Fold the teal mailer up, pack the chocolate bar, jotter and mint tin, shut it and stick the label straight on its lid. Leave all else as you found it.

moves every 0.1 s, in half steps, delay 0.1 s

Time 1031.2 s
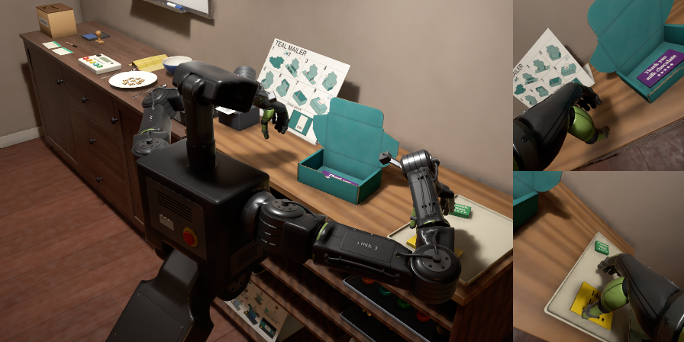C530 R613706530500600500574500567089t515494625i521598626m504598625r487599622l472599605e583673438 L515690630500600500423500436047t515484624i521422625m504422625r487421621l473420609e425668631

R508510470
R501500494
R498498500
hold
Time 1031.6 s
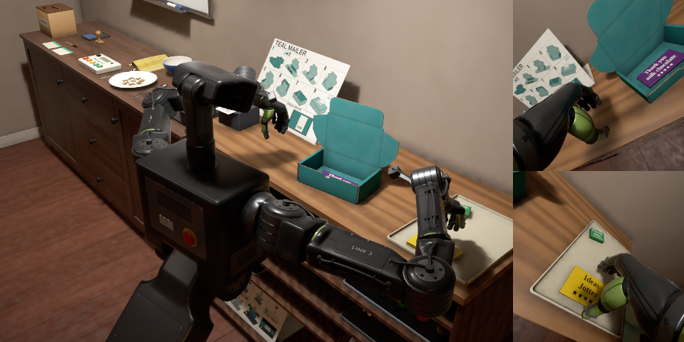C530 R614708526500600500575500566089t515494625i521598626m504598625r487599622l472599605e581673435 L515690631500600500423500436047t515484624i521422625m504422625r487421621l473420609e425668631

hold
hold
R496498503
hold
hold
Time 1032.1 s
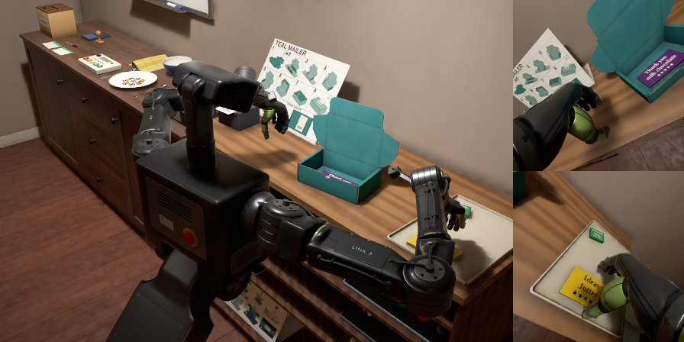C530 R614708526500600500575500566089t515494625i521598626m504598625r487599622l472599605e581673435 L515690631500600500423500436047t515484624i521422625m504422625r487421621l473420609e425668631

hold
R496514501t500501500m500499500r500499500
R496530503t500506501i499498500m500498500
R498532500t500501500i499500500m500499500
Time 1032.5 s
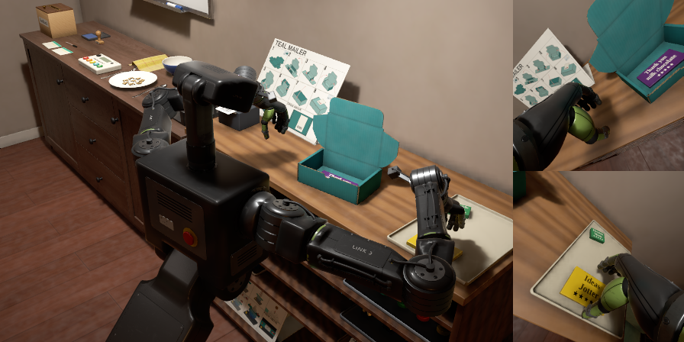C530 R614711526500600500575501566088t515495625i521598626m504598625r488599622l472599605e581673435 L515690631500600500423500436047t515484624i521422625m504422625r487421621l473420609e425668631

R498526500t500504501i500498500m500499500
R498524498t500498499i500501500m500501500
R498522498
R498512498
